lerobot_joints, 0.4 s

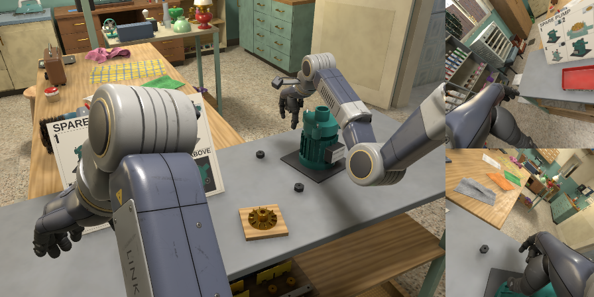R joints 16 37 28 78 -17 -73 -1, 527 -517 150, 1 0 -100, 71 -70 1, 36, tips 15 12 124, 16 83 125, 6 43 74, -10 40 66, -21 39 59. L joints 50 66 -56 107 47 -99 35, 513 240 329, 0 0 -100, -100 -3 0, 96, tips 15 12 123, 21 -106 124, 4 -106 125, -13 -107 122, -28 -104 102. Torso joints 662. Base. Camera 224 432 667, 42 -73 -53, -88 -47 -4
{"right_j1.pos": 16.4, "right_j2.pos": 37.3, "right_j3.pos": 27.6, "right_j4.pos": 77.7, "right_j5.pos": -16.9, "right_j6.pos": -73.2, "right_j7.pos": -0.5, "right_grip.pos": 38, "right_thumb_x.pos": 15.2, "right_thumb_y.pos": 11.6, "right_thumb_z.pos": 124.3, "right_index_x.pos": 15.5, "right_index_y.pos": 82.6, "right_index_z.pos": 124.9, "right_middle_x.pos": 6.2, "right_middle_y.pos": 43.4, "right_middle_z.pos": 74.3, "right_ring_x.pos": -9.8, "right_ring_y.pos": 40.4, "right_ring_z.pos": 65.8, "right_little_x.pos": -21.2, "right_little_y.pos": 39.0, "right_little_z.pos": 59.5, "left_j1.pos": 49.8, "left_j2.pos": 65.8, "left_j3.pos": -55.5, "left_j4.pos": 107.2, "left_j5.pos": 46.6, "left_j6.pos": -99.1, "left_j7.pos": 34.7, "left_grip.pos": 100, "left_thumb_x.pos": 15.1, "left_thumb_y.pos": 12.0, "left_thumb_z.pos": 123.1, "left_index_x.pos": 21.1, "left_index_y.pos": -105.7, "left_index_z.pos": 124.2, "left_middle_x.pos": 4.0, "left_middle_y.pos": -106.2, "left_middle_z.pos": 125.3, "left_ring_x.pos": -12.5, "left_ring_y.pos": -106.9, "left_ring_z.pos": 121.5, "left_little_x.pos": -28.1, "left_little_y.pos": -104.4, "left_little_z.pos": 102.2, "t1.pos": 661.7, "forward.pos": 0.0, "left.pos": 0.0, "turn_left.pos": 0.0}

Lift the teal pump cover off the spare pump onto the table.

{"right_j1.pos": 22.4, "right_j2.pos": 38.5, "right_j3.pos": 30.9, "right_j4.pos": 91.7, "right_j5.pos": -9.6, "right_j6.pos": -88.6, "right_j7.pos": -17.4, "right_grip.pos": 38, "right_thumb_x.pos": 15.3, "right_thumb_y.pos": 12.1, "right_thumb_z.pos": 124.3, "right_index_x.pos": 15.6, "right_index_y.pos": 82.7, "right_index_z.pos": 124.9, "right_middle_x.pos": 6.2, "right_middle_y.pos": 43.7, "right_middle_z.pos": 73.6, "right_ring_x.pos": -9.9, "right_ring_y.pos": 40.3, "right_ring_z.pos": 65.7, "right_little_x.pos": -21.5, "right_little_y.pos": 39.7, "right_little_z.pos": 58.8, "left_j1.pos": 49.8, "left_j2.pos": 65.7, "left_j3.pos": -55.6, "left_j4.pos": 107.2, "left_j5.pos": 46.5, "left_j6.pos": -99.1, "left_j7.pos": 34.7, "left_grip.pos": 100, "left_thumb_x.pos": 15.1, "left_thumb_y.pos": 12.0, "left_thumb_z.pos": 123.1, "left_index_x.pos": 21.1, "left_index_y.pos": -105.7, "left_index_z.pos": 124.2, "left_middle_x.pos": 4.0, "left_middle_y.pos": -106.2, "left_middle_z.pos": 125.3, "left_ring_x.pos": -12.5, "left_ring_y.pos": -106.9, "left_ring_z.pos": 121.5, "left_little_x.pos": -28.1, "left_little_y.pos": -104.4, "left_little_z.pos": 102.2, "t1.pos": 662.1, "forward.pos": 0.0, "left.pos": 0.0, "turn_left.pos": 0.0}
